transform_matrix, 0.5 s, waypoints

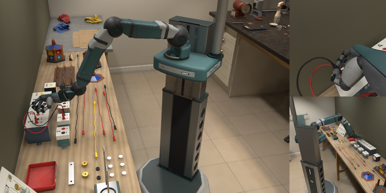R 667 -439 169, 90 2 -44, 2 -100 -1, 0, tips 17 35 106, 21 55 109, 6 45 61. Base. Camera 1353 645 947, -72 -47 -50, -55 83 1
matrix: 0.441 0.020 0.897 0.667 -0.001 -1.000 0.023 -0.439 0.897 -0.011 -0.441 0.169; gripper: 0.000; thumb: 0.017 0.035 0.106; index: 0.021 0.055 0.109; middle: 0.006 0.045 0.061
base: 0.000 0.000 0.000

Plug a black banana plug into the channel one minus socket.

matrix: 0.335 -0.062 0.940 0.655 -0.103 -0.994 -0.028 -0.473 0.937 -0.087 -0.339 0.143; thumb: 0.021 0.048 0.100; index: 0.021 0.042 0.100; middle: 0.006 0.046 0.062
